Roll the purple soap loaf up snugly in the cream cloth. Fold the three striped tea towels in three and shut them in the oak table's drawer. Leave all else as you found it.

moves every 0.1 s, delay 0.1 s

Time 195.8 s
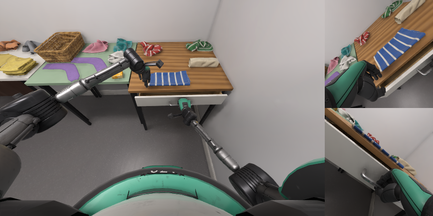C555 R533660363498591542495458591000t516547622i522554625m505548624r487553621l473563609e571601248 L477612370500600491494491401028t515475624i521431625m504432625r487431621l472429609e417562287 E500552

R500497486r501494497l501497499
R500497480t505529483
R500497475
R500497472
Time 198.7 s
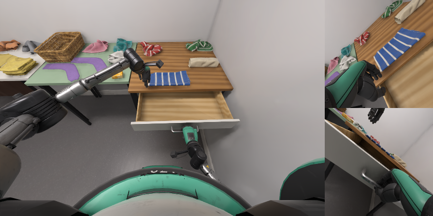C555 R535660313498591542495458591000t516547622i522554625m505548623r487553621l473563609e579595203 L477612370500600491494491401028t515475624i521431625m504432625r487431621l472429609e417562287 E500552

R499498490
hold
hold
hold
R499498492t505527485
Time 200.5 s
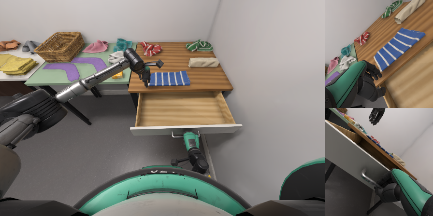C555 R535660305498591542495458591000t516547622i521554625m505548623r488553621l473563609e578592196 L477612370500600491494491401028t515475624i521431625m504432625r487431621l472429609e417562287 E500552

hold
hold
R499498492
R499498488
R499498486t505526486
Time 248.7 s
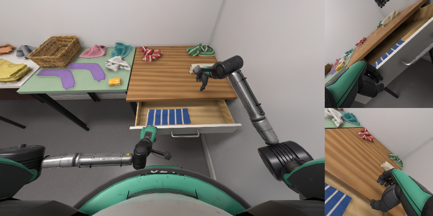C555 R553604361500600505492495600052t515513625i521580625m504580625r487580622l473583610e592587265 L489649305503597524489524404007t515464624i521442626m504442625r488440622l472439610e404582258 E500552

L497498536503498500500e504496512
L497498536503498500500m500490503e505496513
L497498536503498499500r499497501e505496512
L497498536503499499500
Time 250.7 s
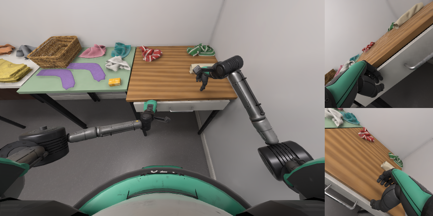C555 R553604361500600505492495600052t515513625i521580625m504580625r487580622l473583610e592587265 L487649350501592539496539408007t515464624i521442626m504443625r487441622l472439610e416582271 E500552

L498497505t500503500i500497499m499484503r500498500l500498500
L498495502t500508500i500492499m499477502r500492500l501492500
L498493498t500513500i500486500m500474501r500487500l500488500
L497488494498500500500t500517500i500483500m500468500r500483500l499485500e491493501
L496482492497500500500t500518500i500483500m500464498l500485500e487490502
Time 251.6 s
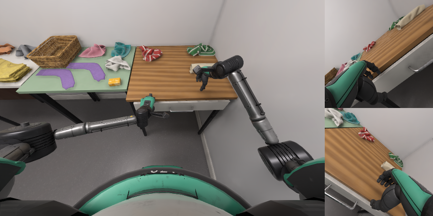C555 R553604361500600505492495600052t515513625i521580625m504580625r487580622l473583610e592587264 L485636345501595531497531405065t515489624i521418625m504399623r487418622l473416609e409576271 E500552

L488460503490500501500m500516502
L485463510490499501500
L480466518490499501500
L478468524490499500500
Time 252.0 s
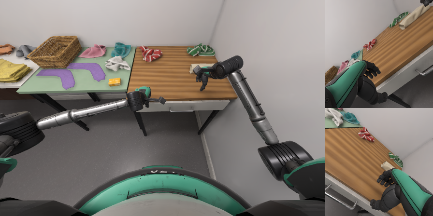C555 R553604361500600505492495600052t515513625i521580625m504580625r487580622l473583610e592587264 L479621347500598518498518402056t515489624i521418625m504417625r487417622l473416609e404568274 E500552

L475470527491498500500
L475471528491498500500
L476476532493499501500e500481511
L478482537496499500500e504484513
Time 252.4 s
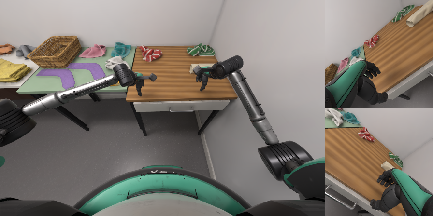C555 R553604361500600505492495600052t515513625i521580625m504580625r487580622l473583610e592587264 L469609358500600505501505400056t515489624i521418625m504417625r487417622l473416609e401560278 E500552

L480487540497500500500
L481490539498500500500
L485491533499500500500
L489494524
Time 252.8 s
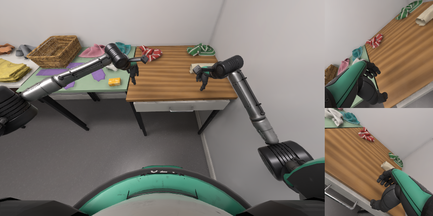C555 R553603361500600505492495600052t515513625i521580625m504580625r487580622l473583610e592587264 L460604373500600500501500400056t515489624i521418625m504417625r487417622l473416609e404555283 E500552

L494496513
hold
hold
hold
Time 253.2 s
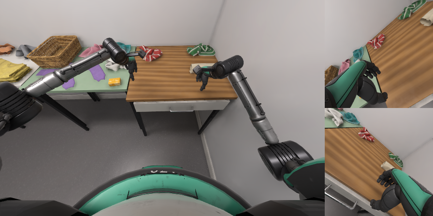C555 R553603361500600505492495600052t515513625i521580625m504580625r487580622l473583610e592587264 L458602378500600500501500400056t515489624i521418625m504417625r487417622l473416609e407554285 E500552

hold
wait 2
B503500500
B508500500
B514500500
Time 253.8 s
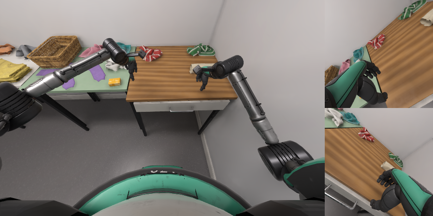C555 R553603361500600505492495600052t515513625i521580625m504580625r487580622l473583610e592587264 L458602378500600501501501400056t515489624i521418625m504417625r487417622l473416609e406554285 E500552

B518500499
L499501502499500500500 B522500499
B526500499
L500499500 B529499500
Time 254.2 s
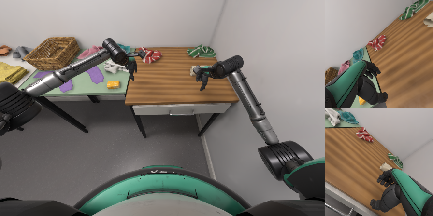C555 R553604361500600505492495600052t515513625i521580625m504580625r487580622l473583610e592587263 L458602378500600500501500400056t515489624i521418625m504417625r487417622l473416609e406554284 E500552

B532499500
B535499499
B538500499
B540500499
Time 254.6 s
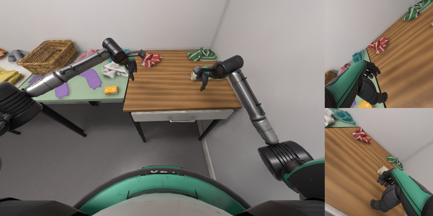C555 R553603361500600505492495600052t515513625i521580625m504580625r487580622l473583610e592587263 L458602378500600500501500400056t515489624i521418625m504417625r487417622l473416609e406554284 E500552

B542500499
B543499499
B544499499
B544499499
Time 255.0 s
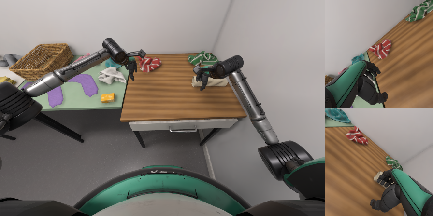C555 R553603361500600505492495600052t515513625i521580625m504580625r487580622l473583610e592587262 L458602378500600500501500400056t515489624i521418625m504417625r487417622l473416609e407554283 E500552

B543500499
B542500499
B541500499
B539499499
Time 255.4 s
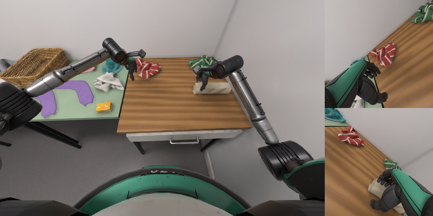C555 R553604361500600505492495600052t515513625i521580625m504580625r487580622l473583610e592587262 L458602378500600500501500400056t515489624i521418625m504417625r487417622l473416609e407554283 E500552

B537499500
B534499499
B531500499
B527500499
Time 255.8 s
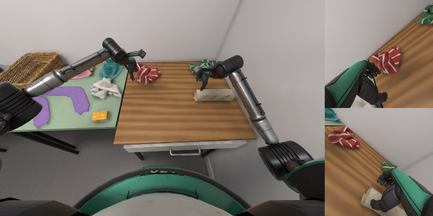C555 R553604361499600505492495600052t515513625i521580625m504580625r487580622l473583610e592587262 L458602378500600500501500400056t515489624i521418625m504417625r487417622l473416609e406554283 E500552

B524500500
B520500500
B516500500
B511500500
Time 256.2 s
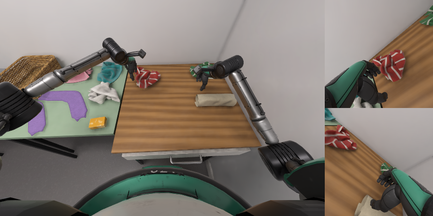C555 R553604361500600505492495600052t515513625i521580625m504580625r487580622l473583610e592587263 L458602378500600500501500400056t515489624i521418625m504417625r487417622l473416609e407554284 E500552

B506499500
hold
hold
hold
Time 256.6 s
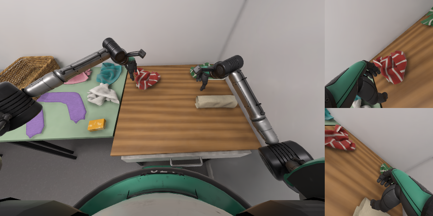C555 R553604361500600505492495600052t515513625i521580625m504580625r487580622l473583610e592587264 L458602378500600500501500400056t515489624i521418625m504417625r487417622l473416609e407554285 E500552

hold
hold
hold
hold
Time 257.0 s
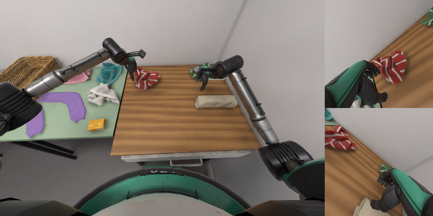C555 R553604361500600505492495600052t515513625i521580625m504580625r487580622l473583610e592587264 L458602378500600500501500400056t515489624i521418625m504417625r487417622l473416609e407554285 E500552

hold
L501505503500499500500t500496500i500505500m500504500r500504500l500506500
L502512507500497500500m500505500r500505500
L504521512500496500500t500496500i500505500m500505500r500505500
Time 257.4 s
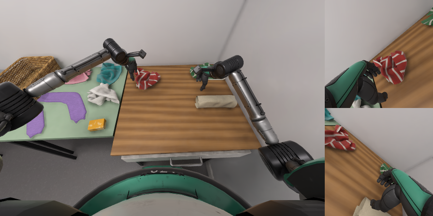C555 R553603361500600505492495600052t515513625i521580625m504580625r487580622l473583610e592587264 L458604379500600500502500400053t515488624i521420625m504419625r487419622l472419609e407554286 E500552

L506526515500495500500t501500500i500500501m501500500r500503500l500501500
L506529517500494500500t501490499i500505500m500502500
L506528517501494500500t500499500i500501500
L504526513501495500500t500492499i500505499m500503499
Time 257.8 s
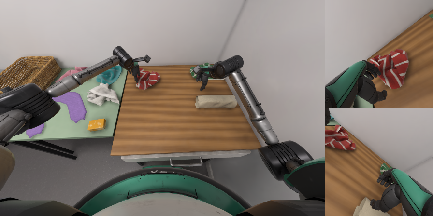C555 R553604361500600505492495600052t515513625i521580625m504580625r487580622l473583610e592587264 L460614385500600499509499400043t516482624i521424625m504422625r487423622l472421609e415557289 E500552

L503523509500496500500t499502500i500498500m500501500
L502521506
L502519505501498500500
L501515504
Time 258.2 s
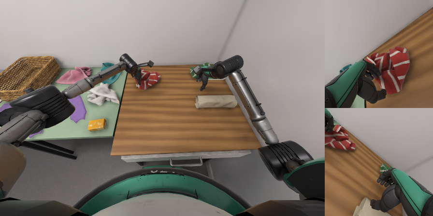C555 R553603361500600505492495600052t515513625i521580625m504580625r487580622l473583610e592587264 L461624388500600499514499401042t515482624i521424625m504424625r487423622l472421609e422561291 E500552

L501511502
L501506501500499500500
hold
hold
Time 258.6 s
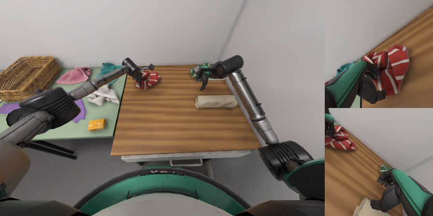C555 R553603361500600505492495600052t515513625i521580625m504580625r487580622l473583610e592587264 L462628389500600500516500401043t515482624i521423625m504424625r487423622l472421609e426563291 E500552

hold
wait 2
L500503500
L500507499
L500510499
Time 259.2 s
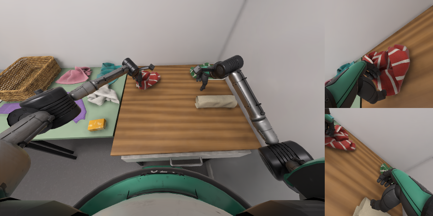C555 R553603361500600505492495600052t515513625i521580625m504580625r487580622l473583610e592587264 L461629390500600500516500401043t515482624i521423625m504424625r487423622l472421609e426563292 E500552

L500510500
L501509500
L500509499
hold
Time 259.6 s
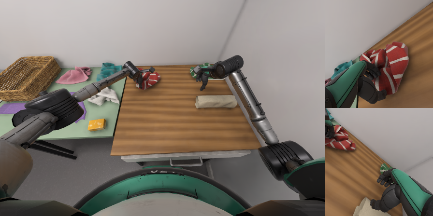C555 R553604361500600505492495600052t515513625i521580625m504580625r487580622l473583610e592587264 L462633389500600500516500401043t515482624i521423625m504424625r487423622l472421609e427564291 E500552

L500502499
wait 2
Lr500501500l500502500
Lt500494500i500506500m500506500r500506500l500507500
Lt500489500i500511500m500512500r500512500l500513500
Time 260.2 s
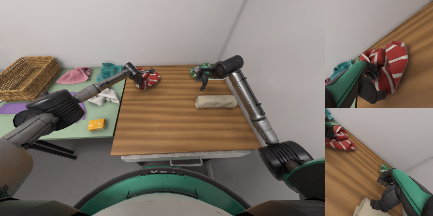C555 R553604361500600505492495600052t515513625i521580625m504580625r487580622l473583610e592587264 L462634389500600500516500401043t515482624i521424625m504424625r487423622l472422609e428565291 E500552

Lt500489500i500512500m500512500r500512500l500512500
Lt500499500i500502500m500501500r500506500l500504500
Lt500496499i500502499m500500499r500505500l500503500
Lt501492498i500504499m500502499r500504500l500503500
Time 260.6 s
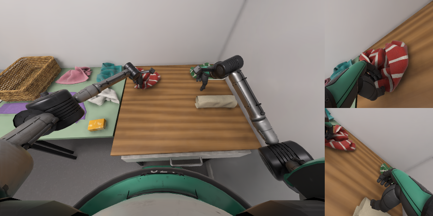C555 R553603361500600505492495600052t515513625i521580625m504580625r487580622l473583610e592587264 L462634389500600500516500401025t515473624i521433625m504433625r487435622l472433609e428565291 E500552

Lt501490498i500506499
hold
Lr500502500l500501500
Lt500498500i500502500m500501500l500501500
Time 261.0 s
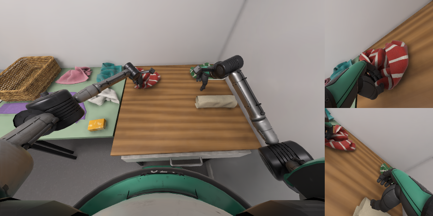C555 R553603361500600505492495600052t515513625i521580625m504580625r487580622l473583610e592587264 L461634389500600500516500401011t516464622i521439624m504436624r487439622l472437609e428565291 E500552

Lt500498500m500502500l500502500
L500500500t501491498i500505499m500504500r500502500
Lt502480492i500511496m500507498l500502500
L500501500t503474487i499516494m500509497r500502500l500502500
Lt503477488m500508497r500503500l500503500
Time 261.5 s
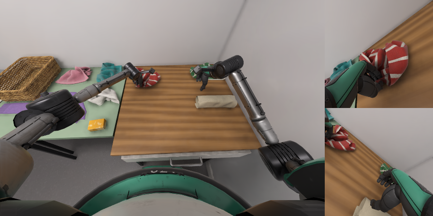C555 R553603361500600505492495600052t515513625i521580625m504580625r487580622l473583610e592587264 L461634389500600500516500401001t516457621i521442624m504441624r487442622l472439609e428565291 E500552

Li499515495
Lt503477488i500516494m501507498r500502500l501502500
Li500517494m501508498r500502500l501502500
Lt503476487r500502500l500502500
Lt503475487i499518493m500508497r500502500l500502500
Lt503474487m500509497l500502500
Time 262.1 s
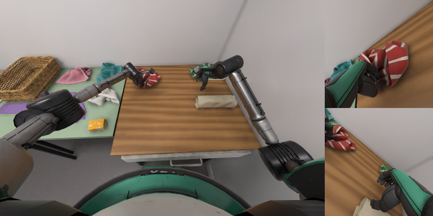C555 R553603361500600505492495600052t515513625i521580625m504580625r487580622l473583610e592587264 L462634389500600500516500401000t516457621i521443625m504443624r488446622l472443609e428565291 E500552

Lr500502500l500502500
Lt503473486i498519492m501509496l500502500
Lm501510496r500502500l500502500
hold
L500500500
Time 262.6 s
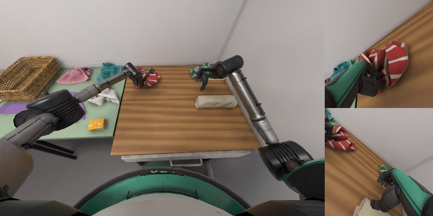C555 R553603361500600505492495600052t515513625i521580625m504580625r487580622l473583610e592587264 L462634389500600500516500401000t516457622i519442625m504445625r488448622l472446609e428565291 E500552

L500497499t504472485i501520492
L500494498e495495501
L500490498
L500486497i502521491r500501500l500501500
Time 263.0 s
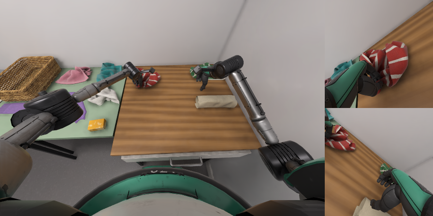C555 R553604361500600505492495600052t515513625i521580625m504580625r487580622l473583610e592587264 L462633389500600500516500401000t515457622i518443625m504445625r488449621l472447609e427564291 E500552

L501482496501500500500
L501478494501501500500
L502473492502502501500
L502470491502502501500
